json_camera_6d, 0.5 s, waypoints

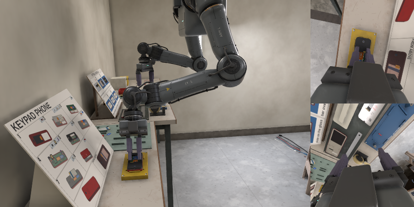R -59 -126 1527, 5 97 24, 68 -21 70, 94. L -69 179 839, 6 96 -27, -100 6 -3, 20. Base. Camera 1213, -5 -97 -24
{"right": {"position": [-0.059, -0.126, 1.527], "rotation": [-0.729, -0.128, 0.672, 0.682, -0.210, 0.700], "gripper": 0.094}, "left": {"position": [-0.069, 0.179, 0.839], "rotation": [0.013, -0.270, -0.963, -0.998, 0.055, -0.029], "gripper": 0.020}, "base": [0.000, 0.000, 0.000]}

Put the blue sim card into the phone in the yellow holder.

{"right": {"position": [-0.059, -0.126, 1.527], "rotation": [-0.729, -0.128, 0.672, 0.682, -0.210, 0.700], "gripper": 0.094}, "left": {"position": [-0.071, 0.169, 0.839], "rotation": [-0.002, -0.260, -0.966, -0.998, 0.062, -0.014], "gripper": 0.020}, "base": [0.000, 0.000, 0.000]}
